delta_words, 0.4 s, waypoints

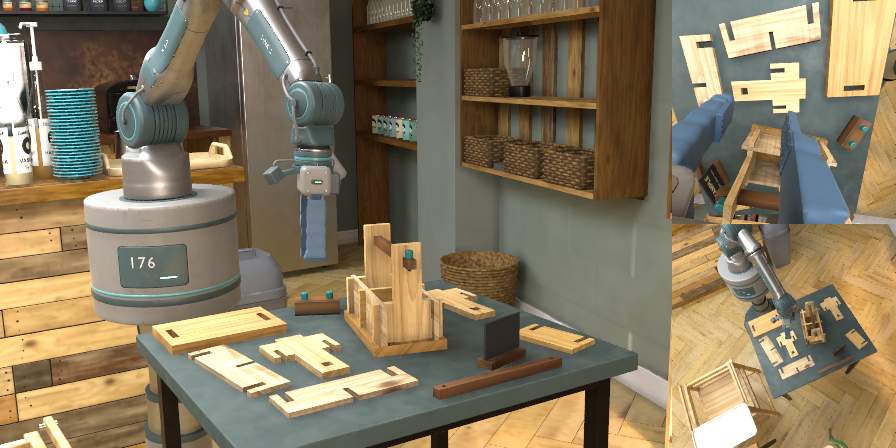R -54 303 1313, -6 100 -4, -15 3 99, 60. Base. Camera 481, -1 19 98, 100 3 0

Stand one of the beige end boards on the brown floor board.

R left 3 down 18 near 20 tipaway 1 ccw 28 tipleft 2 B500500500
